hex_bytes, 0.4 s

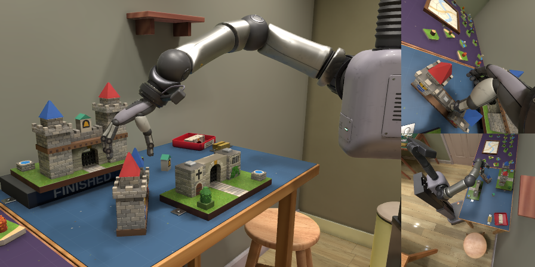R -147 207 678, 0 100 -2, -98 0 -19, 70, tips 13 -2 104, 18 80 105, 3 80 105, -11 81 103. Base. Camera 352, 0 24 97, 100 0 0

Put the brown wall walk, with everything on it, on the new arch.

7EE7FBB5580080080022F800800800800800800800800800800800800800800800
